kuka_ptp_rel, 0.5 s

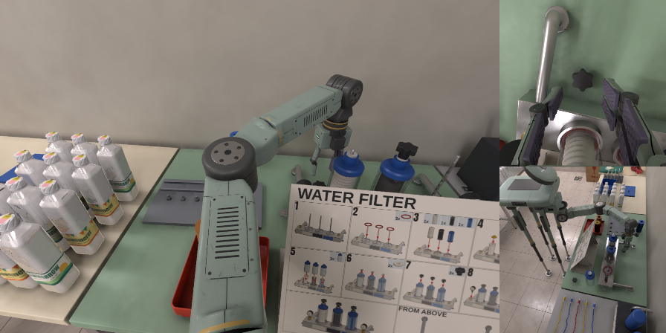R joints -10 99 83 64 85 100 -62, 814 -240 95, 0 0 -100, 13 -99 0, 56. Torso joints 601. Base. Camera 243 -1 544, 79 -1 -61, -1 -100 0

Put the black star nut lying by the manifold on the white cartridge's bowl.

PTP_REL {A1 -0.65, A2 -2.06, A3 1.38, A4 1.41, A5 1.12, A6 -2.19, A7 -0.41}
